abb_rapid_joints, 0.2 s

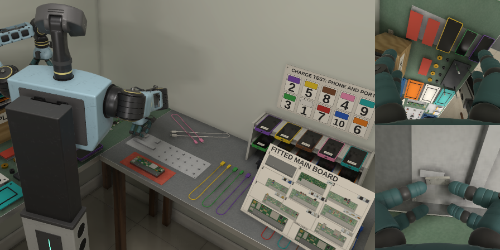R joints 70 8 -104 47 -97 68 56, 544 -104 854, -2 -9 -100, -98 21 0, 25, tips 19 -20 109, 19 21 109, -19 21 109, -19 -21 109. L joints 116 73 -102 113 101 -98 130, 418 321 1177, 0 0 -100, 0 -100 0, 112, tips 19 66 131, 19 -66 131, -19 -66 131, -19 66 131. Torso joints 822. Base. Camera -1015 -670 1982, 83 18 -53, 25 -96 7
T_ROB_R: MoveAbsJ [69.7,8.5,-103.8,47.4,-97.4,68.5,55.9], vmax, fine, tool0;
T_ROB_R: g_MoveTo 25.2;
T_ROB_R: Set_thumb [18.5,-20.5,109.3];
T_ROB_R: Set_index [18.6,20.9,109.2];
T_ROB_R: Set_middle [-18.6,21.3,109.4];
T_ROB_R: Set_ring [-18.6,-20.5,109.2];
T_ROB_L: MoveAbsJ [115.6,73.5,-102.5,113.4,101.4,-98.2,130.0], vmax, fine, tool0;
T_ROB_L: g_MoveTo 111.7;
T_ROB_L: Set_thumb [18.6,66.1,131.0];
T_ROB_L: Set_index [18.6,-66.1,131.0];
T_ROB_L: Set_middle [-18.6,-66.1,131.0];
T_ROB_L: Set_ring [-18.6,66.1,131.0];
Set_torso [821.9];
Set_base [0.0,0.0,0.0];

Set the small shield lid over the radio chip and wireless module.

T_ROB_R: MoveAbsJ [69.0,7.7,-103.9,46.0,-97.5,67.9,55.3], vmax, fine, tool0;
T_ROB_R: g_MoveTo 25.1;
T_ROB_R: Set_thumb [18.5,-20.4,109.4];
T_ROB_R: Set_index [18.6,20.7,109.1];
T_ROB_R: Set_middle [-18.6,21.8,109.4];
T_ROB_R: Set_ring [-18.6,-20.9,109.2];
Set_base [0.0,0.1,0.0];
